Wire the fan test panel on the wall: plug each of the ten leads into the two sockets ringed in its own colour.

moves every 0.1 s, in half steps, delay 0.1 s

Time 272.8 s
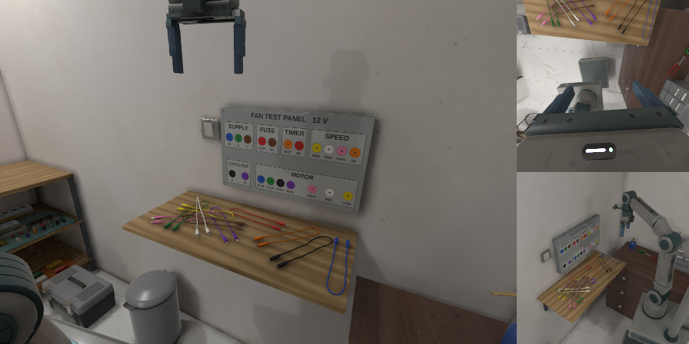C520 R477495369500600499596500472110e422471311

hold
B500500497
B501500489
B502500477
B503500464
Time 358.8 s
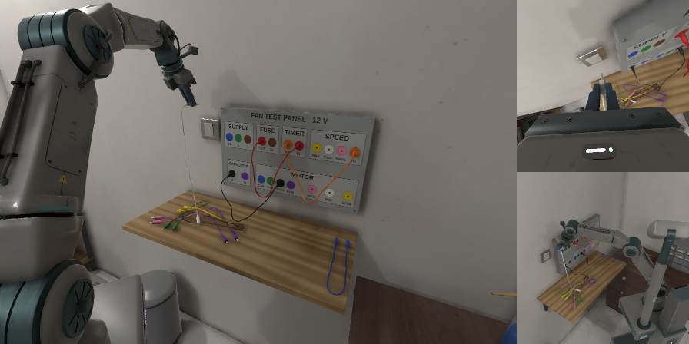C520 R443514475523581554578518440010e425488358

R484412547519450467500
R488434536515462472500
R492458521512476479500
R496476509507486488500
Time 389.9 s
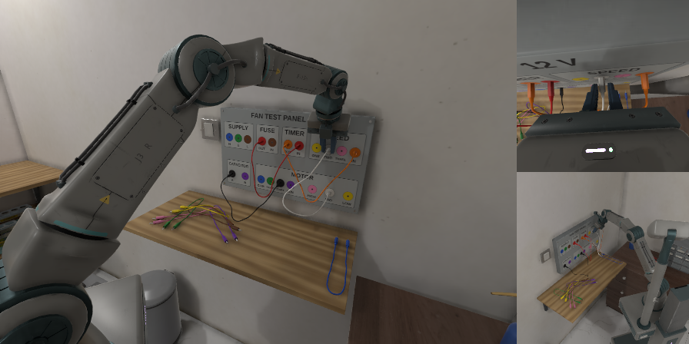C520 R558548434522586545590500456017e476497353

R500500500498500499483
hold
R500500500500500500500
hold
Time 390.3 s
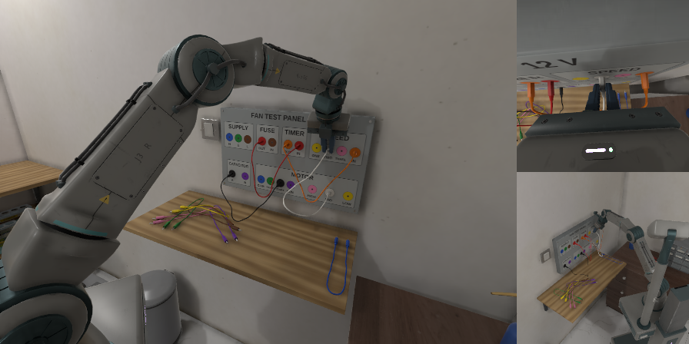C520 R558548434522586545590499456010e476497353

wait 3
R501500503
R502500505
R506500513
R510500519
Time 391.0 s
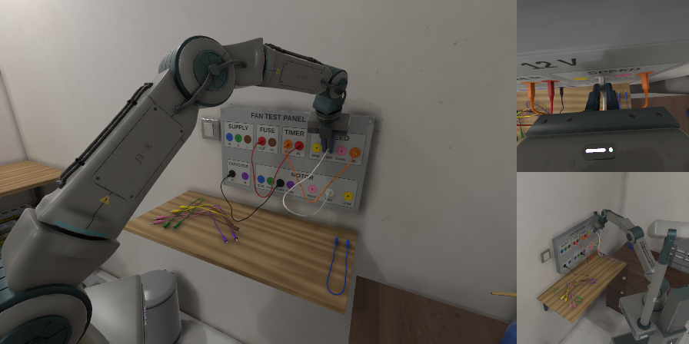C520 R558547434522587545590500456010e476497353

R512500524
R513502527
hold
R511502521
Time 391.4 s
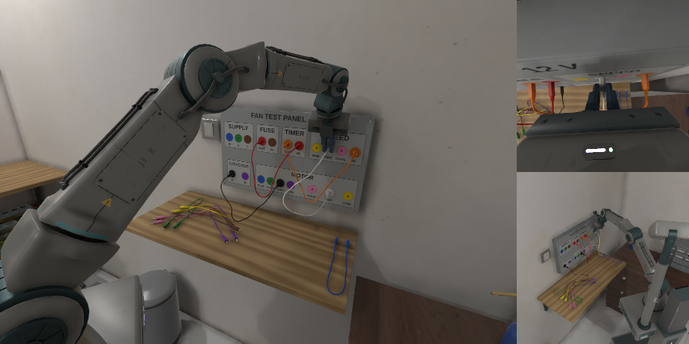C520 R558547435521588543590500456011e478500355

R508502514
R504502506
R502502505
R502502505
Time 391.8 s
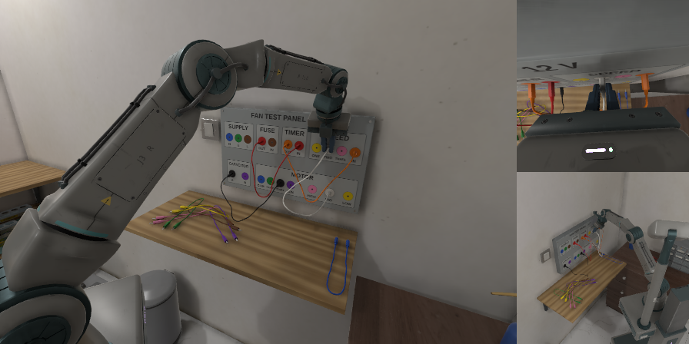C520 R558547435522587544590500456010e477498354

hold
R504502506
hold
R504502506503500499516
hold
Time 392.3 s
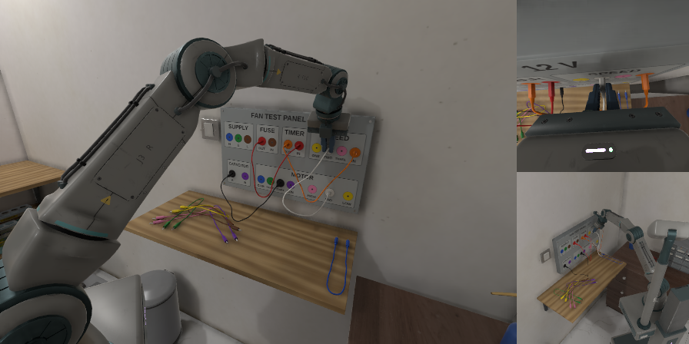C520 R558547435522587544590500456010e477498354

hold
R500500500500500500500
hold
R498496493
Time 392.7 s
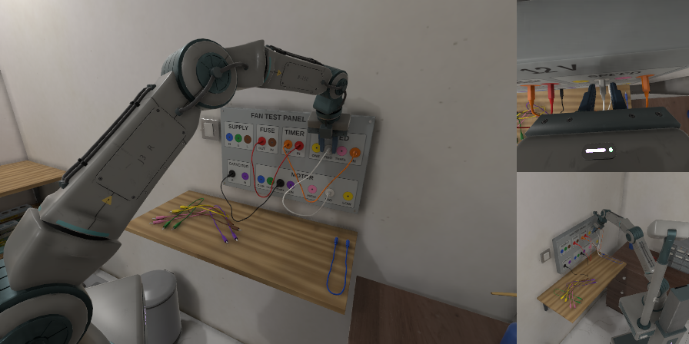C520 R558548435522586545590500456026e477498354

R493492484
R481484456
R464476426
R453478400
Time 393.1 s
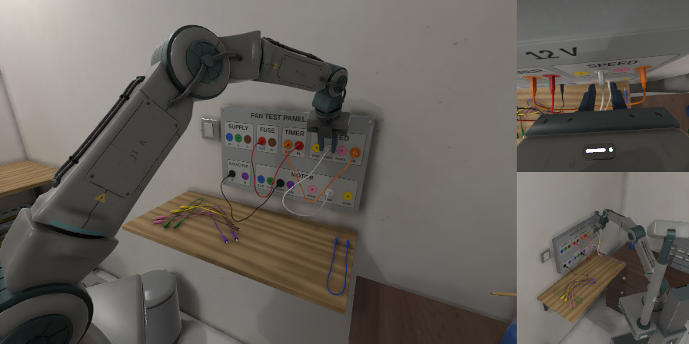C520 R556546430522586545590500456026e474494351

R447484387
R447498383
R447508383
R459534392500498500500
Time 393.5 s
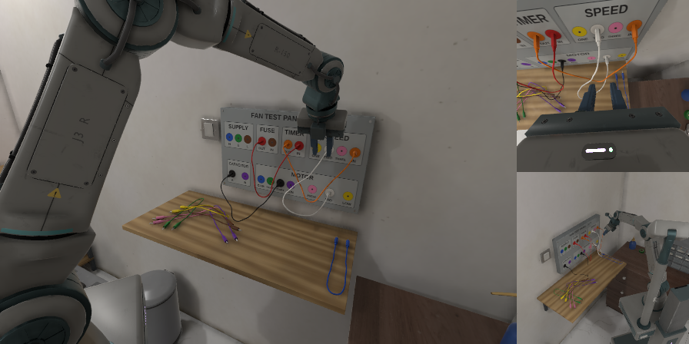C520 R544544407522586546590500456026e461480333

R477564405503498499500
R498596433503498499500
R517614462503498499500e528510511
R527626480504496500500
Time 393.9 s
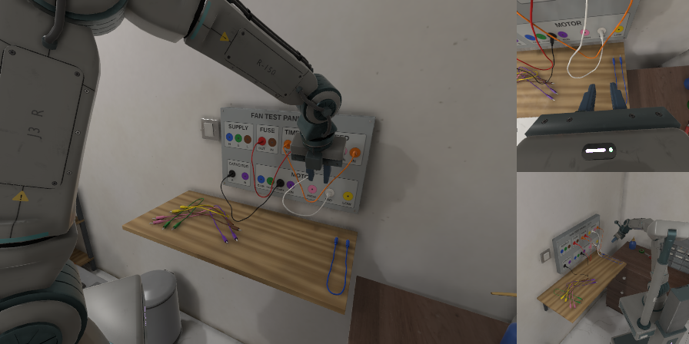C520 R540558389523585548591500458026e455475322

R531628486505496498500
R532626484505498498500
R531624486505498498500
R531624491505496498500
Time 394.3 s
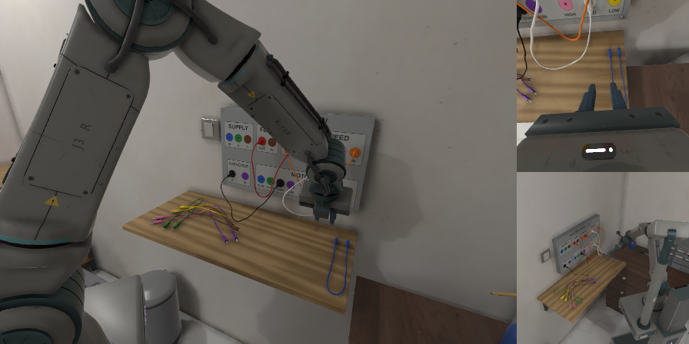C520 R546584387522583552591500460026e469481327

R534620496506496496500e597558499
R540596520e584562509
R544568553503498497500e566562530
R548538585
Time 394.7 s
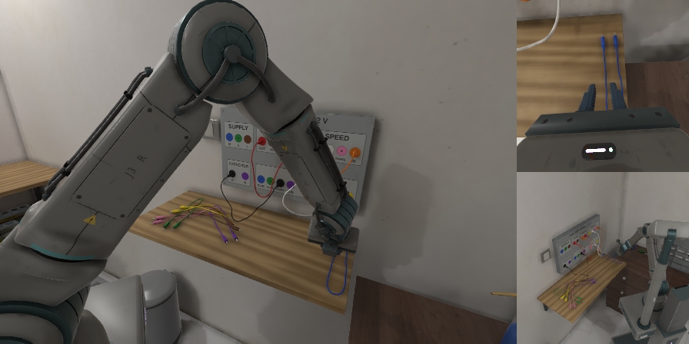C520 R554607389523581555592500462026e488493327

R550518603
R549508607
R546510604
R536510578
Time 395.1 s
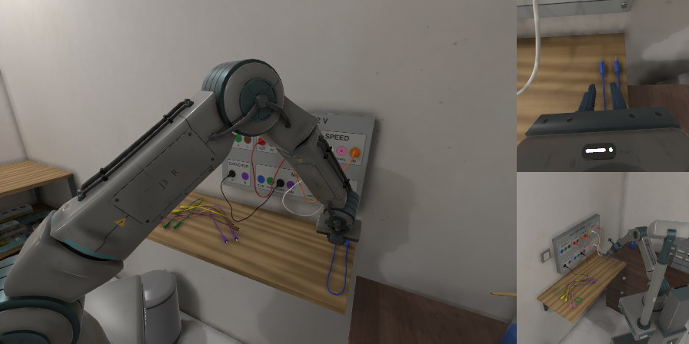C520 R564611409523580555593500462026e495504341

R523508550
R511502521
hold
hold
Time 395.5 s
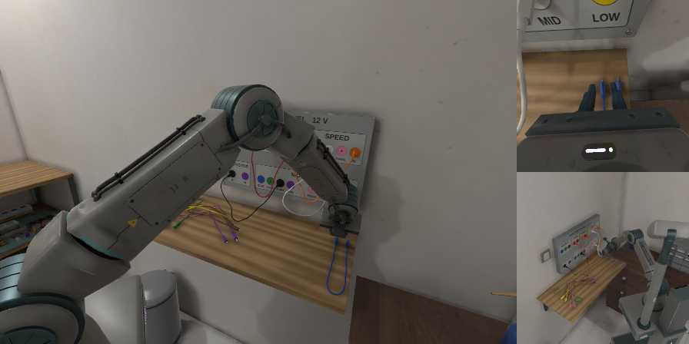C520 R569613418523580555593500462026e496512350

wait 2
R500502500
R499506502
R497518501501498503500
R497526501
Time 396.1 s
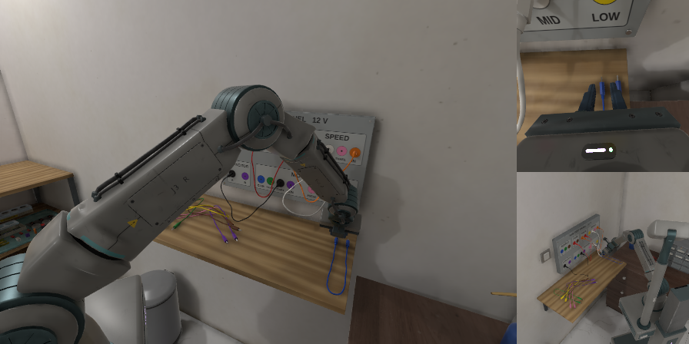C520 R569614418523580555593500462026e496513350

R498532499
R498530499
R500522500
R503512499
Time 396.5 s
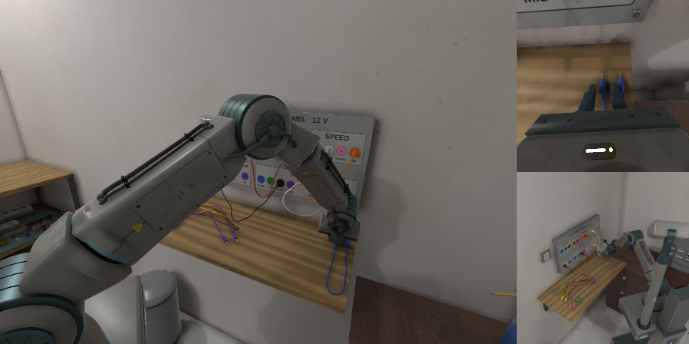C520 R568620418521580556593501463026e499516349

R500504500
hold
hold
R498504499500500500474
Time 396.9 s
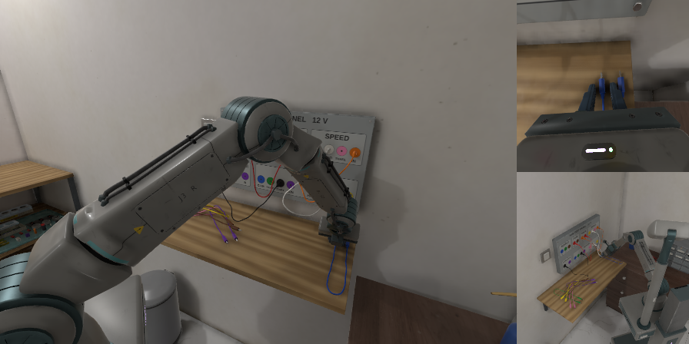C520 R568621418522580556593501463026e500517349

hold
hold
hold
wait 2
R497494501
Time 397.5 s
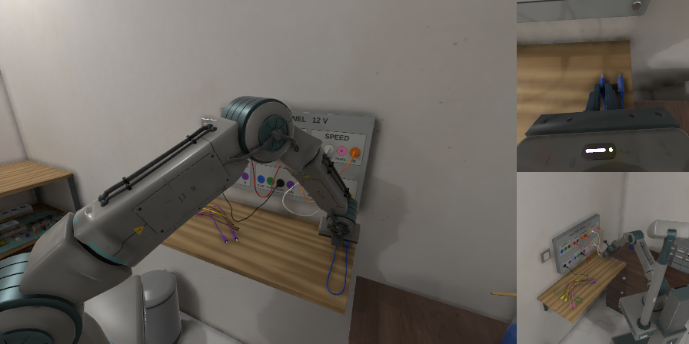C520 R569621418522580556593500463009e500517349

R496482499
R490466481
R480458458e477452476
R468464427e480440453
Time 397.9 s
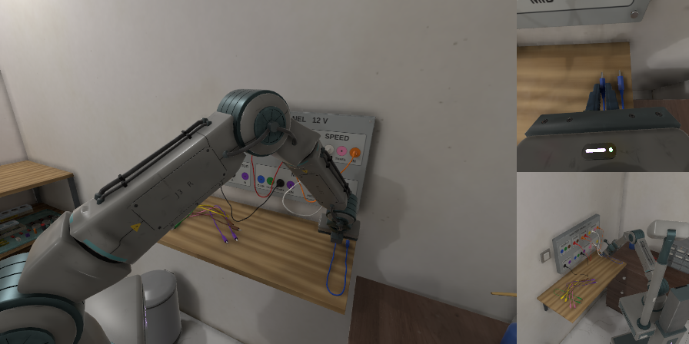C520 R567616416522580556593500463009e499514348

R457478406e486440430
R450492391e493444414
R445496393e490450417
R432490420497500501500e478452429
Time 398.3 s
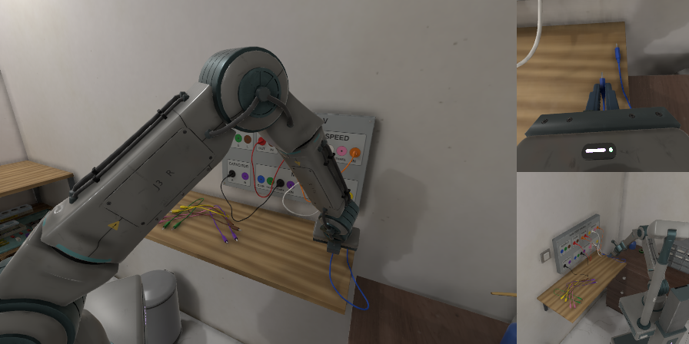C520 R558612396522580556593500463009e495502335

R418482451e465454448
R402472494499502502500e448452473
R390464524
R383460542500502500500
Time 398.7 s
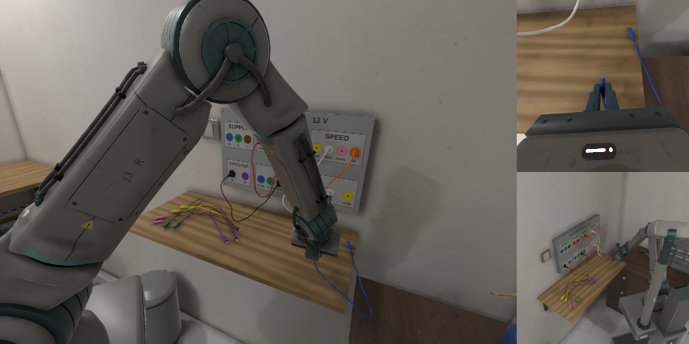C520 R540608389523580556592501462009e488492323

R379458545500502500500
R377456545500504500500
R379456545
R379456545499502502500
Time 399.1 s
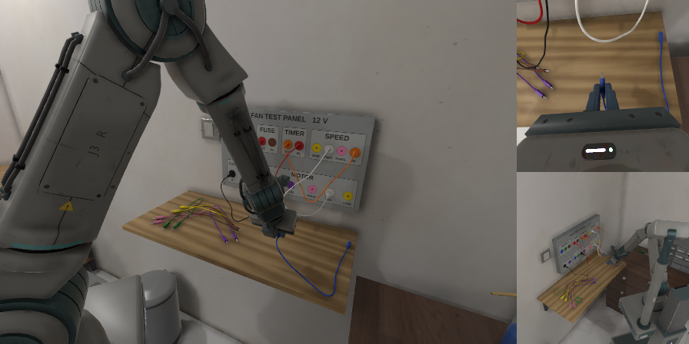C520 R515599398524580555592500460009e471482326

R383458542499502502500
R399462540500504500500
R412468539
R431472550
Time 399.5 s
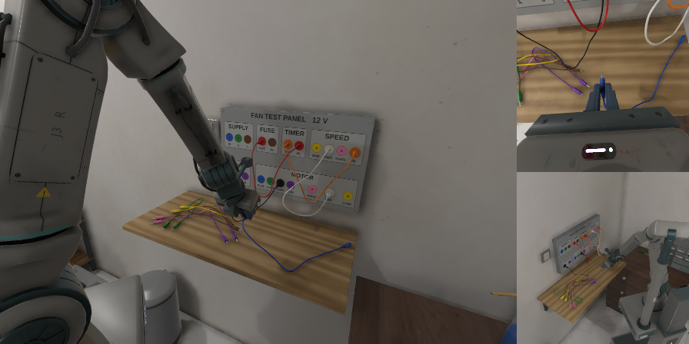C520 R493590407526580554591500457009e451476328

R456478573499502502500
R488484598
R521492611
R544496614
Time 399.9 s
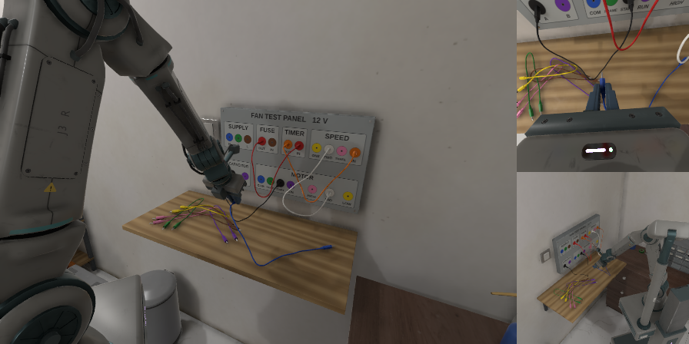C520 R486586424526580554590500457009e447476333

R553498613
R551498606e574548557
R543498588e562544545
R532498560
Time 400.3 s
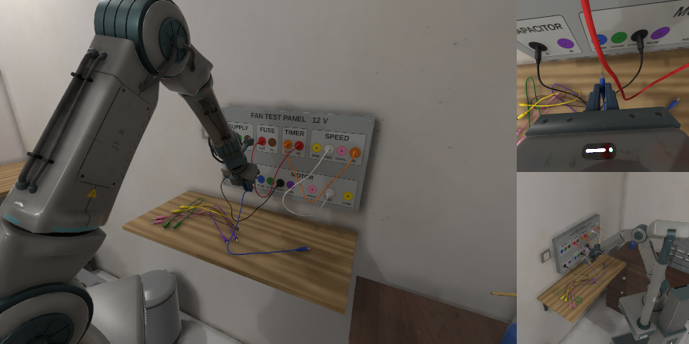C520 R496586446526581553590500457009e461485345

R516498532
R504498512
hold
hold
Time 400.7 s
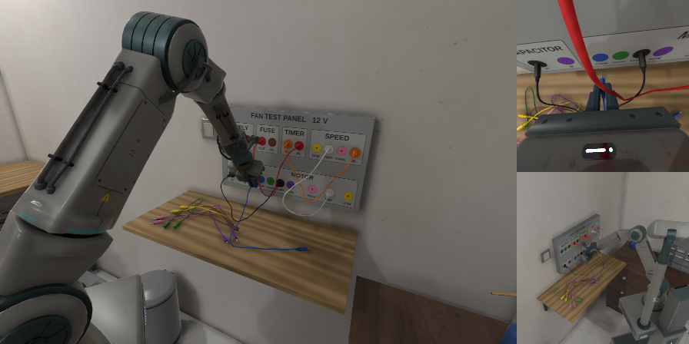C520 R499585452526580554590500457009e467490350

hold
R502500501
R504498506
R506498513
R508496518
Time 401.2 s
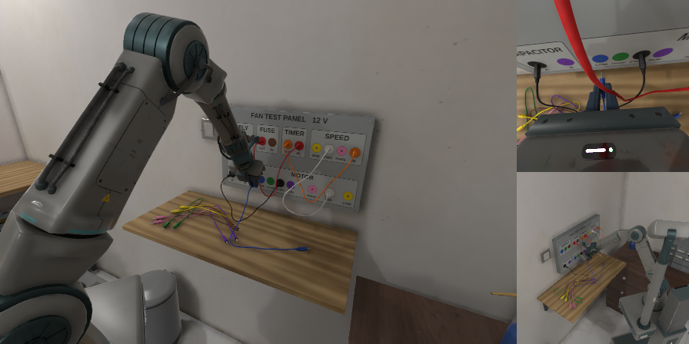C520 R500585453526580554590500457009e467490350

R511496521
R511498521
R511500521
R510500519
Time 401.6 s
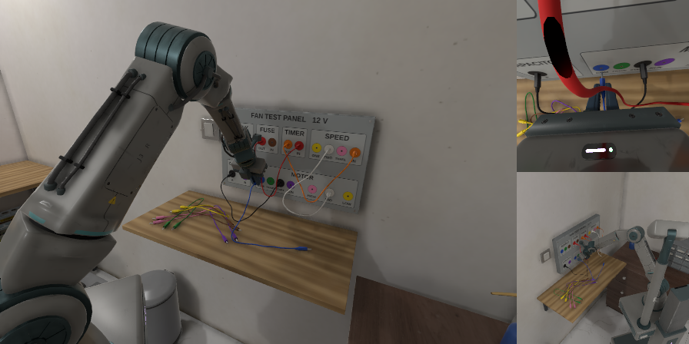C520 R502585457526580554590500457009e470493352

R507500516
R506500511
hold
R503500503e511506498
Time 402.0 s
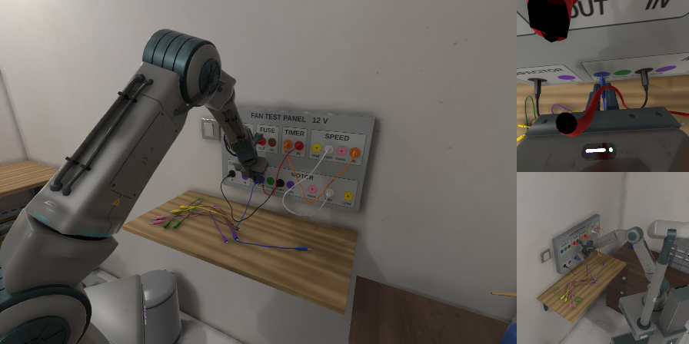C520 R503585460526580554590500457009e471495354

hold
hold
hold
hold
R504500506
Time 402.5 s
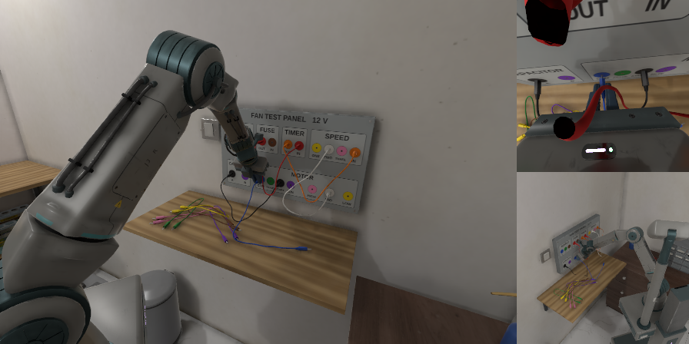C520 R503585460526580554590500457009e473495354

R506500511
R510502519
R512502524
R514502525
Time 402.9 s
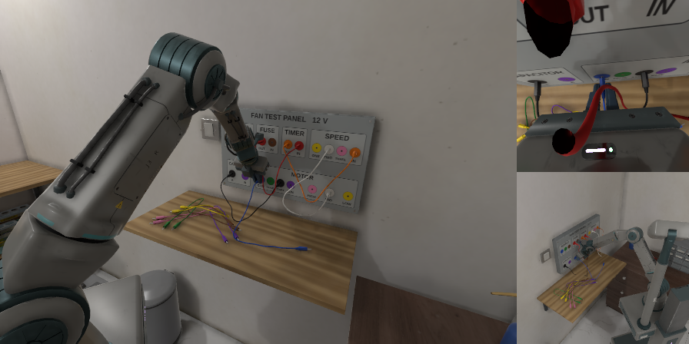C520 R503585461525581553590500457009e474496355

R513502522
hold
R512500520
R508500514
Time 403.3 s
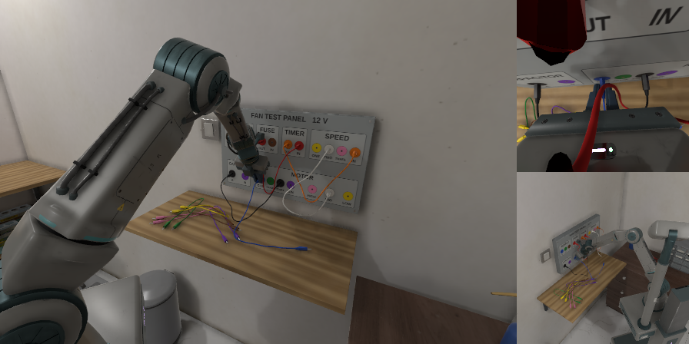C520 R504585462525582552590500457009e475498355

R504500506
R502500501
R499500497
R500500496
